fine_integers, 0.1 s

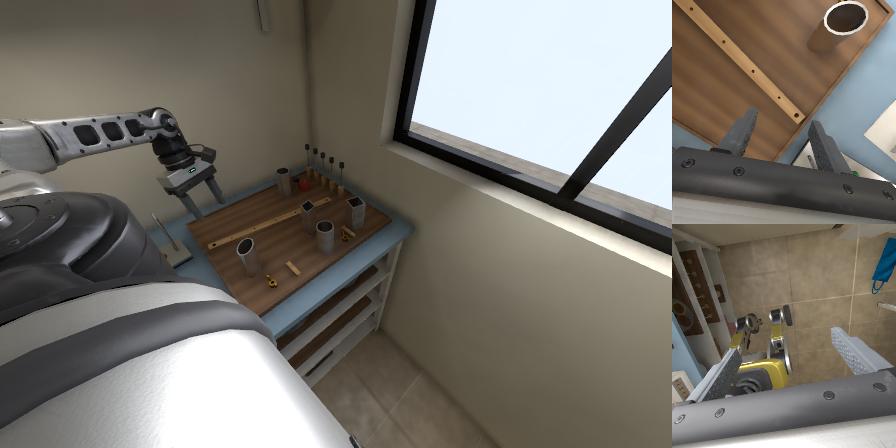R 250 -205 405, 0 0 -100, 0 -100 0, 110. L 229 618 137, 8 -23 -97, -94 -33 0, 63. Base. Head 43 44. Camera 100 56 533, 53 49 -69, 68 -73 0
24961,-20469,40536,-31414,7,-12,11000,22851,61800,13708,24344,-17247,2980,6287,0,0,0,7509,7600

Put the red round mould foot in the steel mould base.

24954,-20468,40534,-31416,7,-2,11000,22822,61807,13703,24349,-17245,2978,6287,5979,-147,-506,7502,7600
